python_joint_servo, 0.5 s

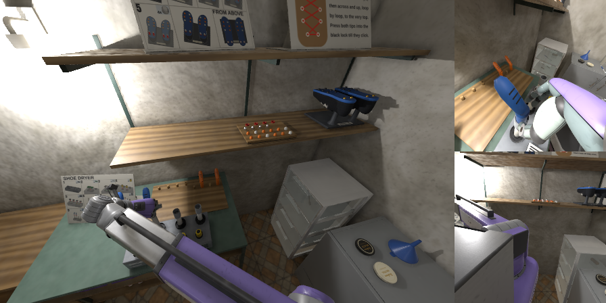R joints -67 95 165 142 101 -41, 429 544 299, 35 25 -90, 37 -92 -11, 42, tips 15 19 122, 24 76 123, 6 76 123, -9 31 78, -18 32 70. Torso joints 708. Base. Camera 42 176 922, 80 2 -60, 3 -100 0
arm.servo_j([-1.163, 1.663, 0.165, 2.481, 1.771, -0.719])
arm.gripper.move(0.042)
arm.move_thumb(0.015, 0.019, 0.122)
arm.move_index(0.024, 0.076, 0.123)
arm.move_middle(0.006, 0.076, 0.123)
arm.move_ring(-0.009, 0.031, 0.078)
arm.move_little(-0.018, 0.032, 0.070)
torso.move(0.708)
base.move(0.000, 0.000, 0.000)

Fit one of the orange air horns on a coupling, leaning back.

arm.servo_j([-1.147, 1.661, 0.118, 2.469, 1.757, -0.746])
arm.gripper.move(0.045)
arm.move_thumb(0.015, 0.017, 0.122)
arm.move_index(0.024, 0.078, 0.123)
arm.move_middle(0.006, 0.078, 0.123)
arm.move_ring(-0.009, 0.032, 0.077)
arm.move_little(-0.018, 0.032, 0.071)
